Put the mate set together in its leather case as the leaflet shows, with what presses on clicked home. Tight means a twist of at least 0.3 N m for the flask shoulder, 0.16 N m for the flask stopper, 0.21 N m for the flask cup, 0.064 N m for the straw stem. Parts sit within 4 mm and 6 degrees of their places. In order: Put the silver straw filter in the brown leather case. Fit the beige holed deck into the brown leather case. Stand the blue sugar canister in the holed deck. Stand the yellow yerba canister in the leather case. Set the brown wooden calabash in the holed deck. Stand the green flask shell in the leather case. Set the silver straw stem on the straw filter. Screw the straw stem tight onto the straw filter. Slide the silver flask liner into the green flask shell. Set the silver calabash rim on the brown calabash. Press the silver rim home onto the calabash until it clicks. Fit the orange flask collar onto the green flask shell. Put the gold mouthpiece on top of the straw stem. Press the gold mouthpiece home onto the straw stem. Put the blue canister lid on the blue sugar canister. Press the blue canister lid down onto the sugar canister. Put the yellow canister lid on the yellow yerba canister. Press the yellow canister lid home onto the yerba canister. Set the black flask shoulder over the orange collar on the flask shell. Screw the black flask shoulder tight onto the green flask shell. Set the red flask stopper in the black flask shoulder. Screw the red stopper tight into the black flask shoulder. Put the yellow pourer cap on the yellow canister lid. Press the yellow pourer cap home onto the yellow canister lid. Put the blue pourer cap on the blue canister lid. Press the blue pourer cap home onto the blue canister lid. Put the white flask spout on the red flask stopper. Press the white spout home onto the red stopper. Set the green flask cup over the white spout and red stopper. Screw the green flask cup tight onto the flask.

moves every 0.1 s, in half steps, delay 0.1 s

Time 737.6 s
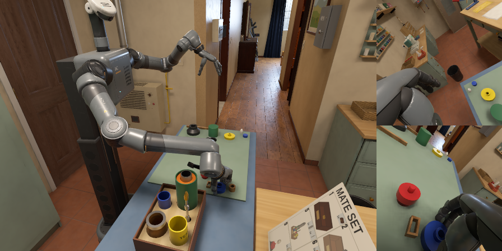C527 R524659410502600502559497581055t517509624i527583625m506578625r487540566e429587405 L526572549499600499401499512096t517513622i529394623m506393625r482393621e454569615

Ri500495500m500500499
Ri500495499
Ri499494500
Ri499495500
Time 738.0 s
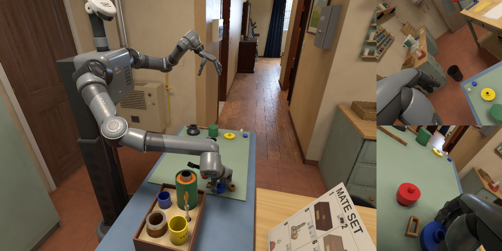C527 R524659410502600502559497581053t517507624i526576625m506576624r487540566e429587405 L526572549499600499401499512096t517513622i529394623m506393625r482393621e454569615

Rt500501500i500500499
Rt501510499i500498499m500496499r500500499
Rt501518499i500494499m500493499r500500497
Rt501522498i499490499m500491498
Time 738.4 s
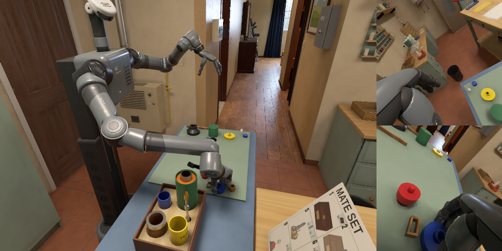C527 R524659410502600502559497581050t517509624i526576624m506575624r487540566e429587404 L526572549499600499401499512096t517513622i529394623m506393625r482393621e454569615

Rr500500497
R501500503t502523497i499488498m500489497r500500497
R501496503r500500497
R500480500r500500497e492488488
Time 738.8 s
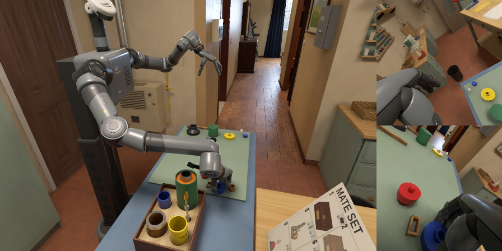C527 R524659410502600502559497581048t516510624i526574625m506574624r487540562e429587404 L526572549499600499401499512096t517513622i529394623m506393625r482393621e454569615

R499458497r500500497e488478477
R493434490e480476471
R490418484500504500500e472472465
R486414474500524500500r500501499
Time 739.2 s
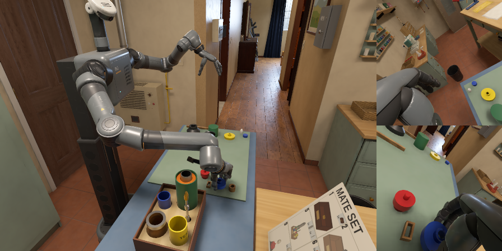C527 R524648409502600502559497580048t516510624i526574625m506574624r487540558e425581398 L526572549499600499401499512096t517513622i529394623m506393625r482393621e454569615

R484416467502548501500
R479418460502562501500
R474420455500568500500r500501499
R469424453500572500500
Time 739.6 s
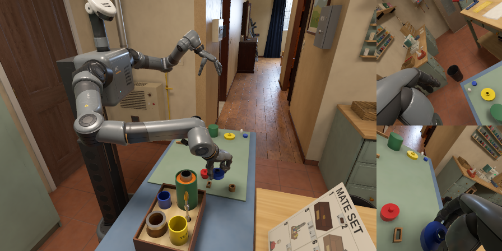C527 R519629401502600501585498553048t516510624i526574625m506574624r487541558e409572388 L526572549499600499401499512096t517513622i529394623m506393625r482393621e454569615

R464426453503572499500
R456432456503572499500
R446440460502574501500
R436446467502574501500
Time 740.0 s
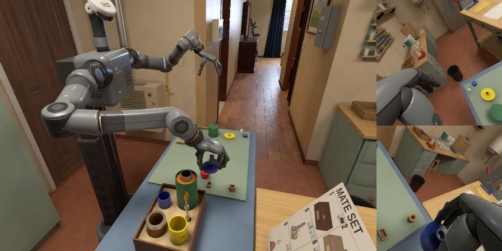C527 R510614391503600500600497501048t516510624i526574625m506574624r487542557e393558383 L526572549499600499401499512096t517513622i529394623m506393625r482393621e454569615

R427452471502572501500e441442495
R418460478502572501500e439490503
R410466481502572501500e438522507
R410478481500574500500e450528508
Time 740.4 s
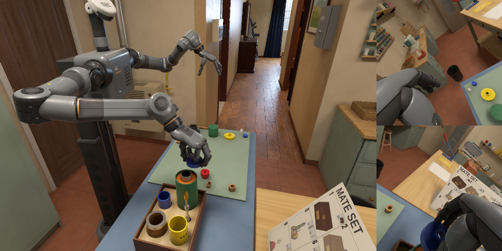C527 R494604386503600500586497448048t516510624i526574625m506574624r487542557e379553383 L526572549499600499401499512096t517513622i529394623m506393625r482393621e454569615

R415490483499574502500e466522507
R429506487501568503500
R443522490501556503500
R456538491501532503500
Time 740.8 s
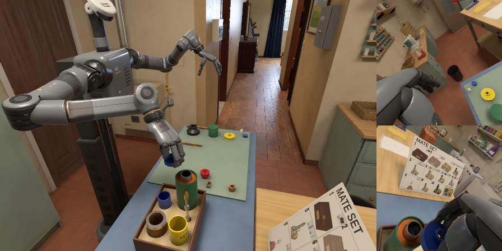C527 R477602383503600498549497413048t516510624i526574625m506574624r487542557e373557384 L526572549499600499401499512096t517513622i529394623m506393625r482393621e454569615

R463550494501512503500
R474560495
R484570497501500503500e492504503
R492578499e502504501
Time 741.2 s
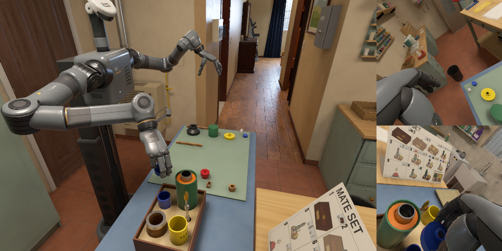C527 R470614382502600498540497409048t516510624i526574625m506574624r487542557e370560386 L525572549499600499401499512096t517513622i529394623m506393625r482393621e454569615

R498580499e509510500
R500566500
R500546500
R499524502
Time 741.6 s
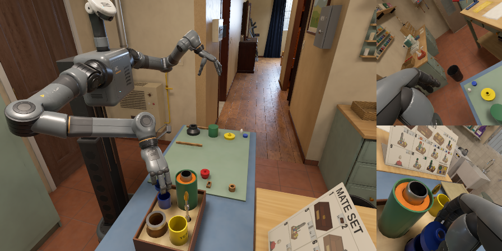C527 R470629382501600498540498409048t516510624i526574625m506574624r487542557e371563386 L526572549499600499401499512096t517513622i529394623m506393625r482393621e454569615

hold
hold
hold
R501520498498500499500
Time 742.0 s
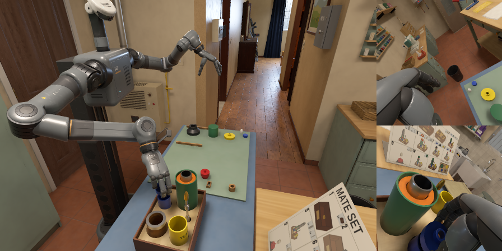C527 R469631382502600498540498409048t516510624i526574625m506574624r487542557e371564386 L526572549499600499401499512096t517513622i529394623m506393625r482393621e454569615

R502538496496500498500
R501536498
R500526500e506508501
R499518502
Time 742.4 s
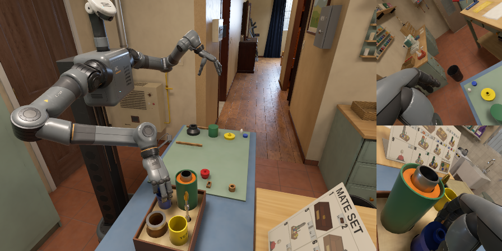C527 R470638381502600497540496409048t516510624i526574625m506574624r487542557e372567387 L526572549499600499401499512096t517513622i529394623m506393625r482393621e454569615

R500512500
hold
hold
hold
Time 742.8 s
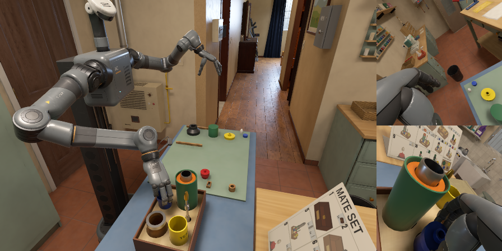C527 R470640381502600497540496409048t516510624i526574625m506574624r487542557e373568387 L526572549499600499401499512096t517513622i529394623m506393625r482393621e454569615

R500498500t502517498i499491498m500492498r500501500
Rt501506500i500497500m500497500r500501500
R500498500t500499500i500501500m500501500r500499500
R500498500t500499500i500501500m500501500r500499500
Rt500499500i500502500m500502500
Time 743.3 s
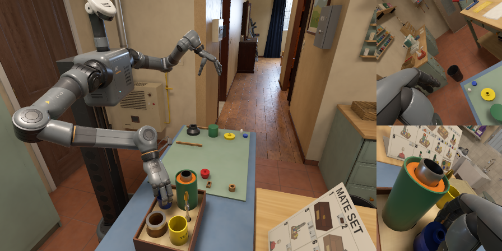C527 R470640381502600497540496409052t516508624i526576625m506576624r487542557e373568387 L526572549499600499401499512096t517513622i529394623m506393625r482393621e454569615

R500498500t500498500i500502500m500502500
R499488502t500495500i501507500m500508500r500500502
R498478505t501505500i500497500m500497500r500498510
R498476504t501512500
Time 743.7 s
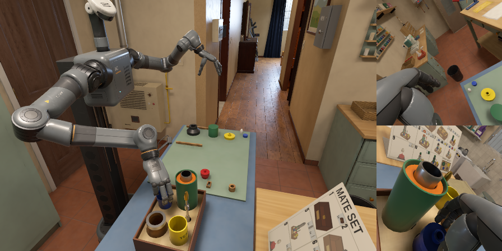C527 R470637382502600497540496409058t516506624i527580625m506580625r487541560e372566386 L526572549499600499401499512096t517513622i529394623m506393625r482393621e454569615

R499482502499500502500t500513500i499489500m500489500
R500492500t500512500i499494500m500495500
Rt500502500i500499500m500499500
Rt501509499i500495499m500495499r500501499
